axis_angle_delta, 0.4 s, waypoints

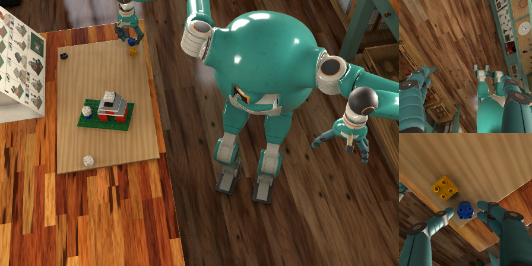R -76 -579 836, -1 -4 -100, -15 -99 4, 42, tips 0 -30 146, 12 29 147, -12 29 147. L 371 296 1032, 1 0 -100, 0 -100 0, 126, tips 0 75 145, 12 -74 147, -12 -74 147. Base. Camera 1152 112 2158, -53 -17 -83, -29 96 -1

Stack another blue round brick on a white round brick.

right position: 0.0 0.0 -0.2; rotation: -0.87 0.49 0.07 0.1; gripper: 4.0; thumb: 0.0 0.2 0.0; index: 0.0 -0.2 0.0; middle: 0.0 -0.2 0.0
left position: 0.0 0.0 0.0
base: 0.0 0.0 0.0
